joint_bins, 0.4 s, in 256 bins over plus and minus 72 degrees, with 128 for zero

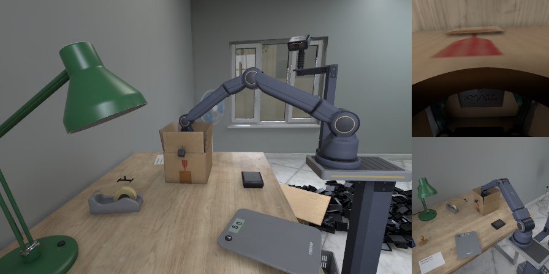R joints 15 58 8 68 -8 54 -94, 644 -108 895, 0 0 -100, 100 -4 0, 88. Camera 475 722 1261, 11 -96 -24, -99 -10 -3

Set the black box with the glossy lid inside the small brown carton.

128 123 129 128 128 133 128 234
